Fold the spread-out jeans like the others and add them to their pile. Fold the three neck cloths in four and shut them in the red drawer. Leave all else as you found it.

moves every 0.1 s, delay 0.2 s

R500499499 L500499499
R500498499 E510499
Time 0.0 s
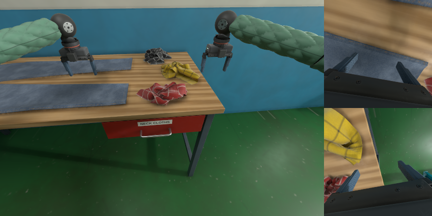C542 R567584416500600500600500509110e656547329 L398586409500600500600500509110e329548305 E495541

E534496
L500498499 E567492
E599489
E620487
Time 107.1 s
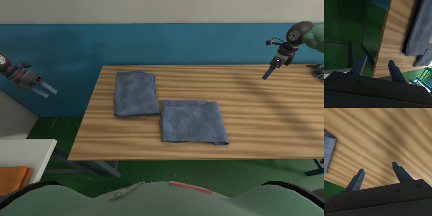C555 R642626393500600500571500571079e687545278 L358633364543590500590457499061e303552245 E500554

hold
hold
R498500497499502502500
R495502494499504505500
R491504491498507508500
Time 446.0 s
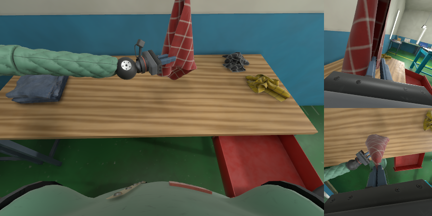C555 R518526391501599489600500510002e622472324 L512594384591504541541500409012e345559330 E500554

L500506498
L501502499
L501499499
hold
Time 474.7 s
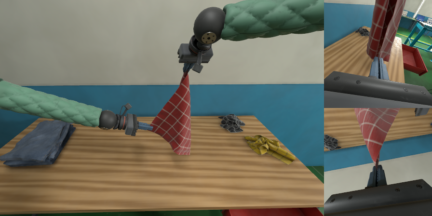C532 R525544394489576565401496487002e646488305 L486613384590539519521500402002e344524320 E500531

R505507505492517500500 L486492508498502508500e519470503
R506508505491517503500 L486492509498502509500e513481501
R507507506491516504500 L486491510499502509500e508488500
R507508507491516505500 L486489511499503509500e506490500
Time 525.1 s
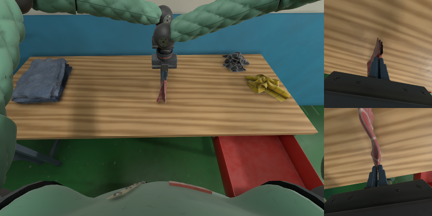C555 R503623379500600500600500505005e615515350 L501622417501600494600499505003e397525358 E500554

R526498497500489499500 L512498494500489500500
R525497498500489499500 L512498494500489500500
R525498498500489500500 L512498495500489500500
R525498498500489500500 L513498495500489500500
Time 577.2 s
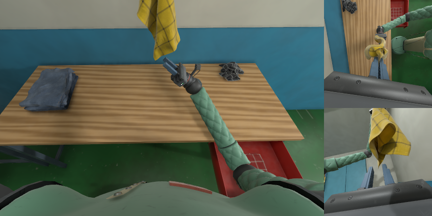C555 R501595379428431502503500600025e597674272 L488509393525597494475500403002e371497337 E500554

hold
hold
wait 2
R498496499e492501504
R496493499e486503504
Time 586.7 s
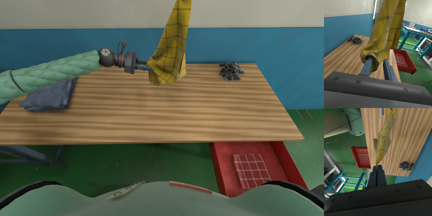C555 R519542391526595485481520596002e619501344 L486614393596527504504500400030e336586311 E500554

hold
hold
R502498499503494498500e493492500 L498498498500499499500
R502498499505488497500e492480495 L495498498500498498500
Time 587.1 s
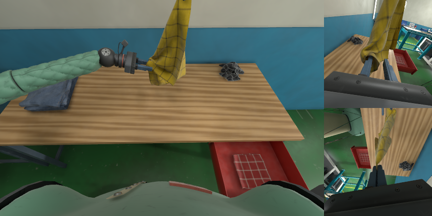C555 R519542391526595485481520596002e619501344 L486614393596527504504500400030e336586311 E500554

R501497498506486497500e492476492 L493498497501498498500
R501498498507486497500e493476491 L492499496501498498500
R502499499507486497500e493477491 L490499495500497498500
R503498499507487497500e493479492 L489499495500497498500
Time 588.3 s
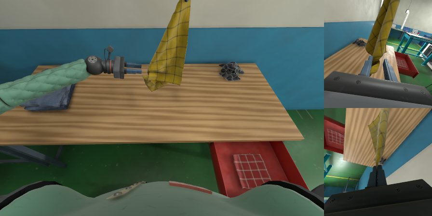C555 R520542391536589528434503575002e619481333 L472614389597519513513501401030e327592295 E500554

R501499498506486497500 L489500492501498498500e498512486
R501498499507486497500 L490499493500498498497e498512487
R501498499507487497500 L492499493500498498500e499512488
R500498499506487497500 L493500492501498498500e500513488
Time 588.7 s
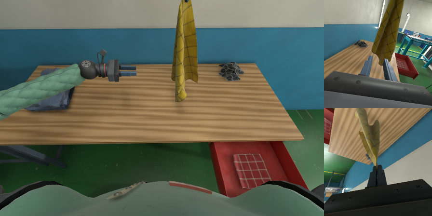C555 R520542391533584543420500560002e623481331 L466615386597515517517501401030e324596287 E500554

R500498499506487497500 L494500492501498498500e501513489
R499498499507486497500 L496500493500497498500e502513491
R499498500506486498500 L499499494500497498500e503513493
R500498500505486499500 L501499494500498498500e503512494
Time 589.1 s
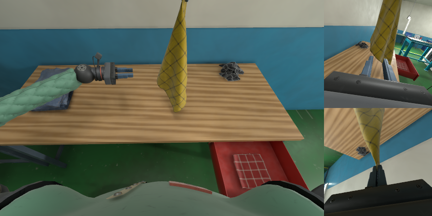C555 R519542391527578557410500543002e626481329 L462615383597512520520501402027e323600280 E500554

R500499500505485501500 L502499494500498499500e503509496
R500499500504485502500 L502500494501498499500e501506497
R500499500504485502500 L501500494501497499500e501505497
R500498500504486502500 L501499493e501505497
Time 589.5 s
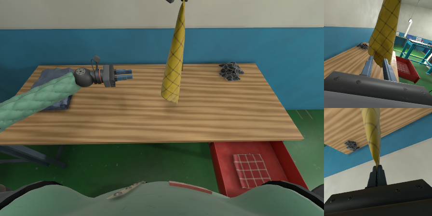C555 R518541392514572568403499522002e633484326 L462615381597510523523500403027e323603276 E500554

R499498499505485501500 L502499493500498500500e502507496
R499498499505485501500 L502500494500497499500e503510496
R500498499504485502500 L502500494500497499500e504511496
R501499499504485502500 L503500493500498499497e504511496
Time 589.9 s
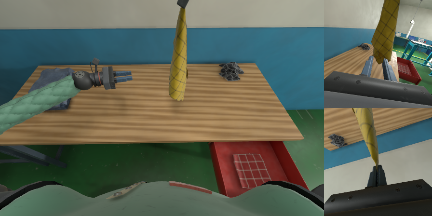C555 R517541392497568574400496500002e641489323 L462616379596509527527501404027e321604273 E500554

R502498499504485502500 L504499493501498499500
R502498499504485502500 L504500494501497499500
R501498499504485502500 L504500494
R501499498504485501500 L504500493500498500500
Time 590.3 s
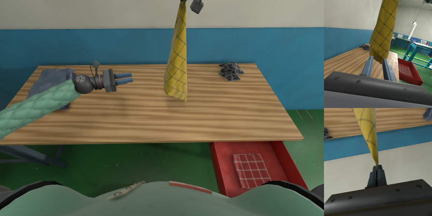C555 R517541393479563575403495477002e650496318 L463616377595507530530500405026e322607270 E500554

R502499498504486501500 L505499493500497499500
R502498498505485502500 L506499493
R502498498505485502500e514514490 L507500494501498499500
R503498498504485502500 L508500494501497499500
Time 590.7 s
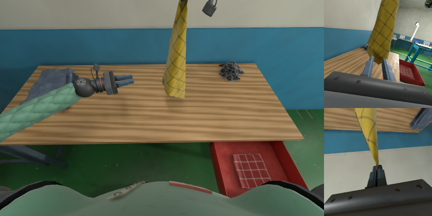C555 R517541393462558572410495456002e658503314 L464617374594506534534500406024e321607268 E500554

R502498498504485501500 L508500493500497499500
R503499497504485501500 L508500493500498500500
R502499497504485501500 L509500494500498500500
R503499498504486502500 L510499494501497499497
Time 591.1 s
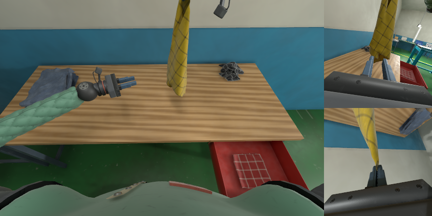C555 R517541392445552565423497436002e664509308 L467617372592504538538500407024e321609268 E500554

R502499498503488502500 L509499494
R502499498502492501500 L507500495500499500500
R501498498501496500500
hold
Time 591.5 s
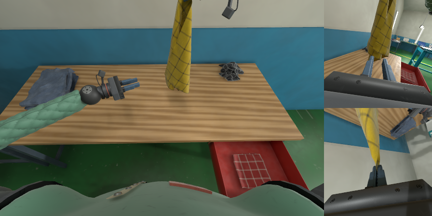C555 R518541392431548555437499422002e668513304 L470617370591503541541501409021e322610268 E500554

hold
hold
hold
hold
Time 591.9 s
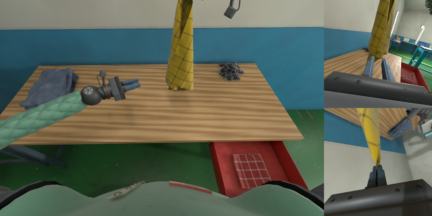C555 R518541392429547553440500420002e669513304 L471618370591504541541500409021e322609269 E500554

hold
hold
R500499498
L500499499
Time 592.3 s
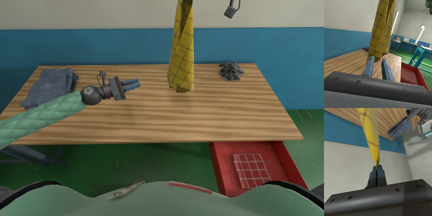C555 R518541392430547553440500420002e669513304 L471618370591504541541500409021e322609269 E500554

hold
R500499498
hold
hold
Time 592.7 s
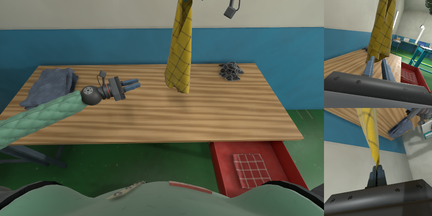C555 R518541392430547553440500420002e669513304 L471618370591504541541500409021e322609269 E500554

R500499499
hold
hold
E500489
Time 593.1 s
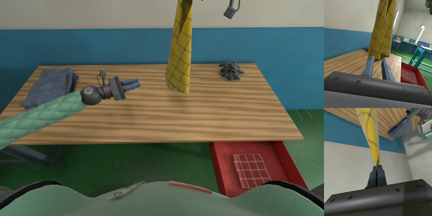C555 R518541392430547553440500420002e669513304 L471618370591504541541500409021e322609269 E500554

E500468
E500448
E500444
E500459
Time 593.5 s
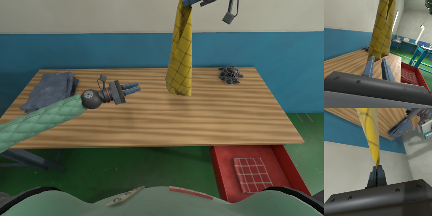C552 R518542391430547553440500420002e669514303 L471619369591504541541500409021e322610268 E500552

hold
hold
hold
hold
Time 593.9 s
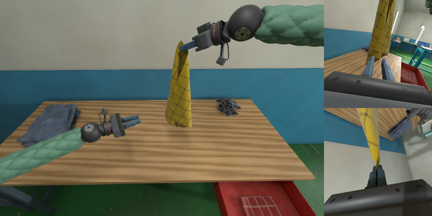C541 R518546389430547553440500420002e669518301 L471623367591504541541500409021e322615266 E500541

hold
hold
hold
hold
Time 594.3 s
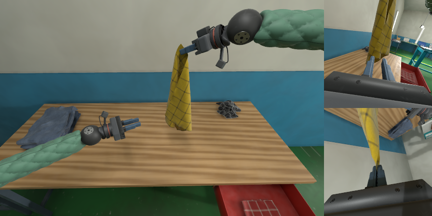C541 R518546389430547553440500420002e669519301 L471623367591504541541500409021e322615266 E500540

hold
hold
hold
hold
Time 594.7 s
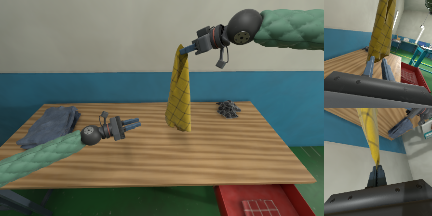C541 R518546389430547553440500420002e669519301 L471623367591504541541500409021e322615266 E500540

hold
hold
hold
hold
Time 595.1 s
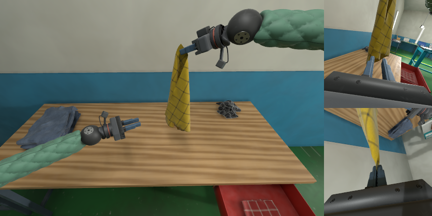C541 R518546389430547553440500420002e669519301 L471623367591504541541500409021e322615266 E500540

hold
hold
hold
hold
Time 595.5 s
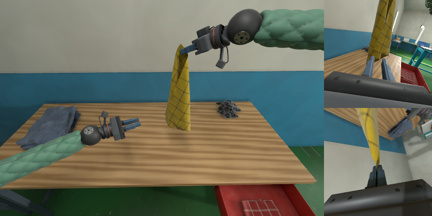C541 R518546389430547553440500420002e669519301 L471623367591504541541500409021e322615266 E500540

hold
hold
hold
hold
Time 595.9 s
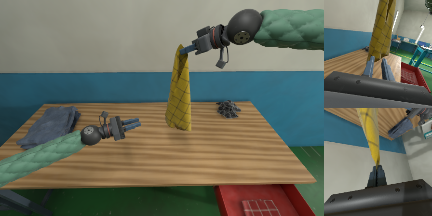C541 R518546389430547553440500420002e669519301 L471623367591504541541500409021e322615266 E500540

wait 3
L503488503500502500500
L506475507500505500500
L509463512500509500500e505486532
L512456515500512500497e508485539
L514453515500513500500e511488541
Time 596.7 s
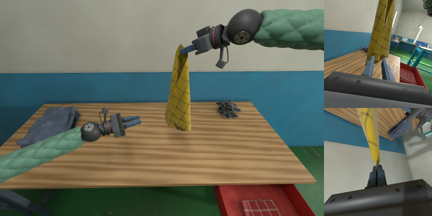C541 R518546389430547553440500420002e669519301 L473618369593504538538500407021e322612270 E500540

L515456513500513500500e515494539
L515459511501512500500e518496538
L516463509500511500500e519498536
L517466508500510500500e519498535
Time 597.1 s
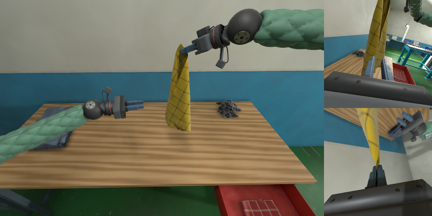C541 R518546389430548553440500420002e669519300 L478599375598504520520500402018e326606285 E500540

L518468508500508500500e521497535
L519471507500508500500e522498534
L520472507500508500500e523498534
L521475507500507500500e524498533
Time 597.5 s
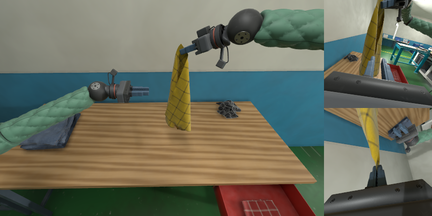C541 R518546388430547553440500420002e669519300 L484586379600504506506500400018e332603299 E500540

L522476505500507500497e526498532
L523478504500508500500e527499531
L522481503501507500500e527500529
L519486502501506500500e523501524
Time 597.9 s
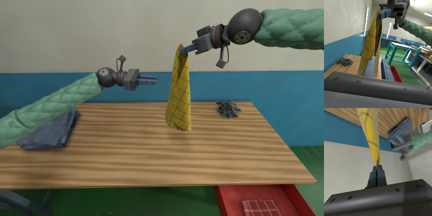C541 R518546388430547553440500420002e669518300 L494574383600504493493500400016e341601312 E500540

L513491500500504500500e518502517
L506494499e511503509
L501497498e507503505
Le505503503
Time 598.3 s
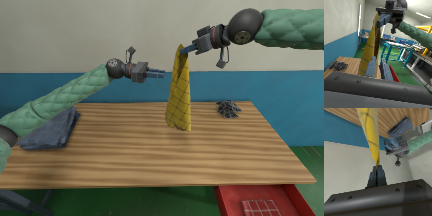C541 R518546388430547553440500420002e668518300 L502568384599504484484500401015e349600321 E500540

hold
hold
hold
L499499499
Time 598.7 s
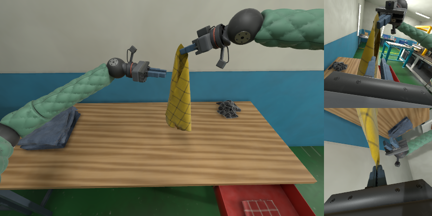C541 R518546388430547553440500420002e669519300 L503568384599504484484500401015e350600322 E500540

L498499499
hold
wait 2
L505497497
L511495496
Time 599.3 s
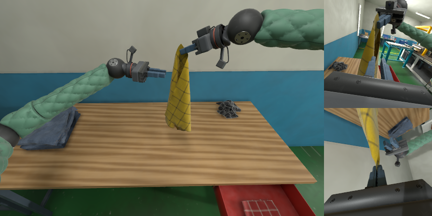C541 R518546388430547553440500420002e669519300 L503568384599504484484500401015e350600322 E500540

L517493495e514499513
L521492494e516498515
L521493494e516499514
L519495495e516500513
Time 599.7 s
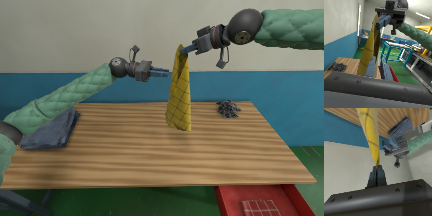C541 R518546388430547553440500420002e669519300 L507567383599504484484500401015e352599324 E500540

L516498495e514501511
L515499496e513502510
L513499496e515503510
L512500496e513504508
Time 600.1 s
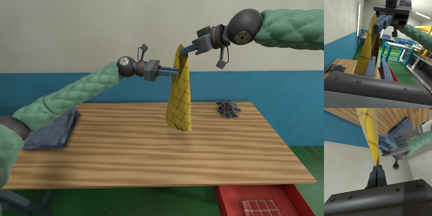C541 R518546388430547553440500420002e668519300 L516565381599504484484500401015e357598329 E500540

L511504496e512505507
L510507497e511508505
L505511497e510511502
L501514497e506513498
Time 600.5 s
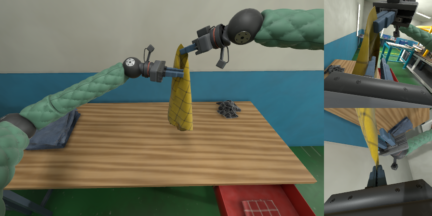C541 R518546388430547553440500420002e668518300 L522566380599504484484500401015e361598332 E500540

L496518497e503515495
L493520498500501499497e500516493
L491522498e500518492
L491523498500500500500
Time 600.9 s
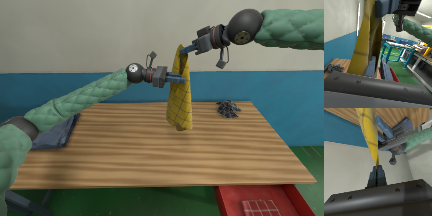C541 R518546388430547553440500420002e668519300 L524572380599504484484500401015e361602331 E500540

L491523499
L491523499
L491523498
L491523498e500514491
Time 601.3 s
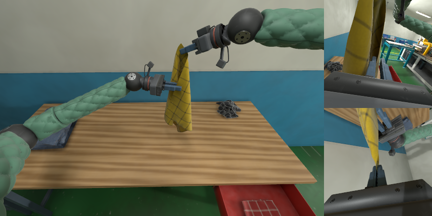C541 R518546388430547553440500420002e668518300 L520583379599504483483500401012e360608326 E500540

L491524499e500513491
L492524499e501514492
L492524499
L492523500
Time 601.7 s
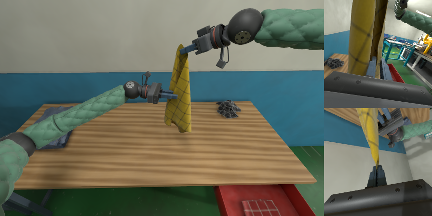C541 R518546388430547553440500420002e668519300 L517594379599504483483500401012e358614321 E500540

L493523500
L493523500
L492523500e503511493
L492523500e502510494
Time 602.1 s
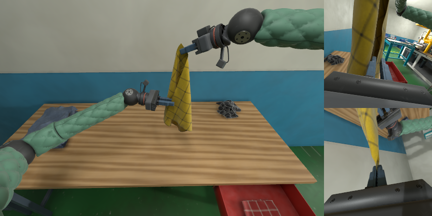C541 R518546388430547553440500420002e668518300 L514605380599504483483500401012e357620316 E500540

L493521499e503511494
L493520499e504511494
L493516500
L494515500
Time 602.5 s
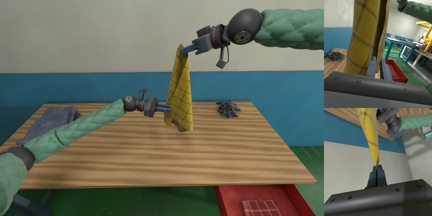C541 R518546388430547553440500420002e668519300 L511616380599504483483500401012e357625312 E500540

L496510500
L497506500
L498503500
hold
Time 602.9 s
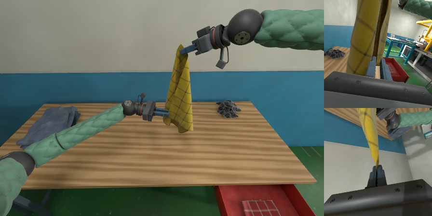C541 R518546388430547553440500420002e669519300 L509623381599504483483500401012e357628310 E500540

hold
hold
hold
L499498498
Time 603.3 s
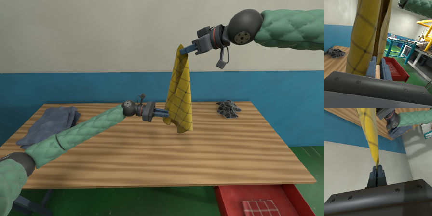C541 R518546388430547553440500420002e668519300 L508624381599504483483500401012e357629309 E500540

hold
hold
L499498499
hold
hold
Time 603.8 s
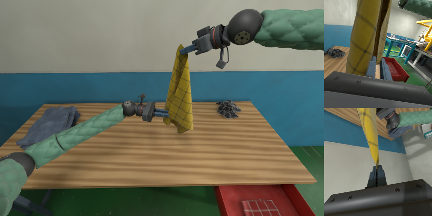C541 R518546388430547553440500420002e669519300 L508624381599504483483500401012e357629309 E500540

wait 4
L503499498
L508499498
L510499498
L509499499e509501508
hold
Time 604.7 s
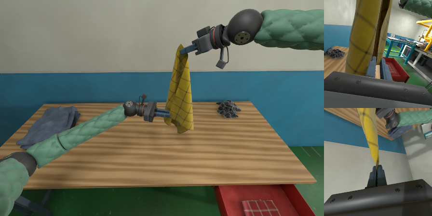C541 R518546388430547553440500420002e669519300 L511624381598504483483500401012e358629310 E500540

L500498499
hold
hold
hold
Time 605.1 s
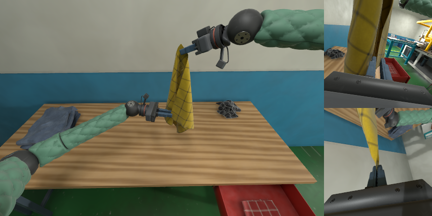C541 R518546388430547553440500420002e668519300 L513624381599504483483500401012e359629311 E500540

hold
hold
hold
hold
hold
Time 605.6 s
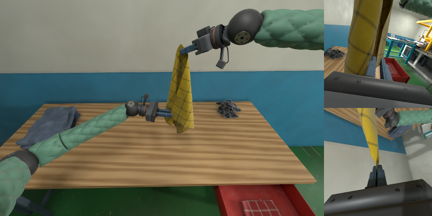C541 R518546388430547553440500420002e668519300 L513624381599504483483500401012e359629311 E500540

hold
L502499499
L505500499
L506500500
L505500500
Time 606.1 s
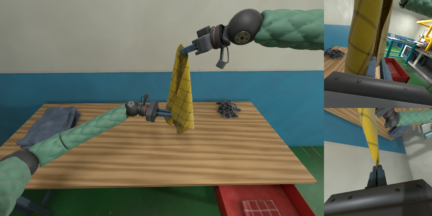C541 R518546388430547553440500420002e668519300 L513624381599504483483500401012e360629312 E500540

L503499499
hold
hold
hold
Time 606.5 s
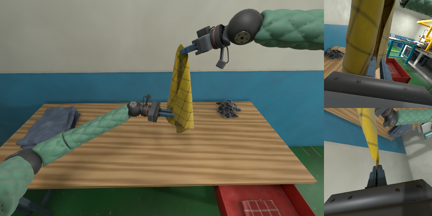C541 R518546388430547553440500420002e668519300 L515625381599504483483500401012e361630313 E500540

hold
L499499499500500500488
hold
hold
